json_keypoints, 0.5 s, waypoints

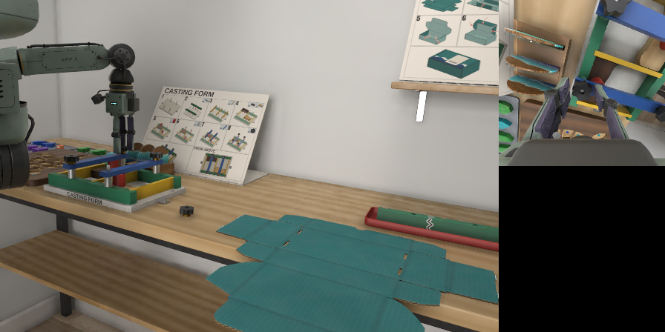R 660 103 957, 0 0 -100, -95 -30 0, 42. Base. Camera -207 -740 1173, 87 44 -22, 46 -89 6
{"arm": {"points": [660.7, 102.8, 1076.8, 690.1, 112.3, 956.8, 630.9, 93.8, 956.9]}, "base": [0.0, 0.0, 0.000]}

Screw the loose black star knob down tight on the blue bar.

{"arm": {"points": [660.7, 102.9, 1076.2, 663.5, 133.6, 956.2, 657.6, 71.8, 956.3]}}
